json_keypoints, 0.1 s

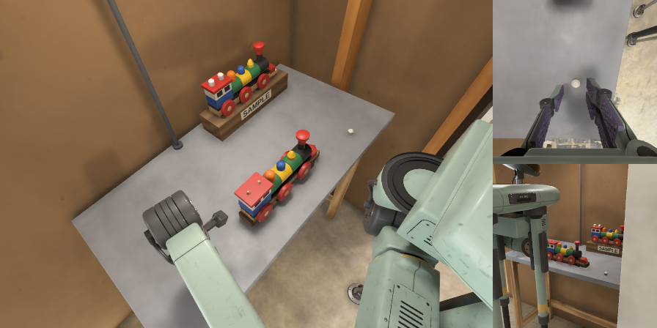R 481 307 60, 0 0 -100, -100 -1 0, 39. Base. Camera 262 329 667, 46 -38 -81, -72 -69 -9
{"arm": {"points": [480.4, 307.4, 180.2, 510.4, 307.6, 60.3, 451.1, 307.1, 60.1]}, "base": [0.0, 0.0, 0.000]}

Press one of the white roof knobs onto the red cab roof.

{"arm": {"points": [479.1, 306.8, 172.2, 509.1, 307.0, 52.3, 449.8, 306.5, 52.1]}, "base": [0.0, 0.1, 0.000]}
